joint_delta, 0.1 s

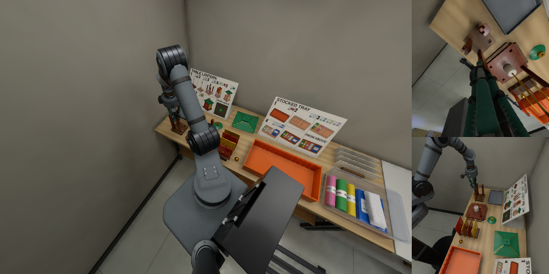R joints 37 -18 40 101 -11 45 -42, 553 -215 182, 1 0 -100, 20 -98 0, 21. Torso joints 860. Camera -12 116 882, 37 -42 -83, -75 -67 0

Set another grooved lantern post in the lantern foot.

R506511431552494520565491
